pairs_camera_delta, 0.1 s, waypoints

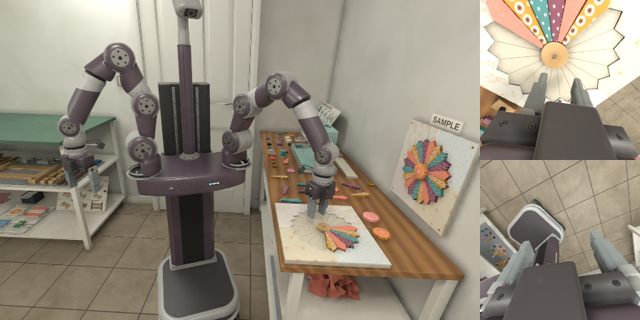R -560 94 901, -3 93 38, -96 -14 25, 94. L 273 187 895, -3 93 38, -89 15 -43, 40. Base. Camera 576, 3 -92 -38

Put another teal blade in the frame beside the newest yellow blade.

R: position x=+0 y=+0 z=+0 rotation rx=-0.1 ry=+0.0 rz=+0.0 | L: position x=-32 y=-40 z=+97 rotation rx=+1.4 ry=-31.5 rz=-12.8 | base forward=+0 left=+0 turn_left=+0.0
